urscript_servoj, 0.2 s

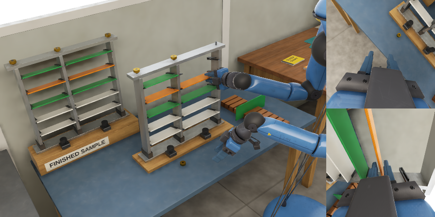R joints -28 1 110 -63 -67 -30, 579 -158 340, 84 -48 -25, 22 -13 97, 20. L joints 3 -24 129 0 -69 7, 413 232 204, 59 3 -81, 15 -99 7, 42. Torso joints 679. Base. Camera 117 1239 1074, 39 -76 -52, -90 -42 -7
servoj([-0.4864, 0.0146, 1.9114, -1.0980, -1.1626, -0.5254]) # right
rq_move(200) # right
servoj([0.0502, -0.4195, 2.2570, -0.0009, -1.2088, 0.1229]) # left
rq_move(141) # left
set_torso([0.679])
set_base([0.000, 0.000, 0.0000])

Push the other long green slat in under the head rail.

servoj([-0.5020, 0.0054, 1.9255, -1.1040, -1.1781, -0.5234]) # right
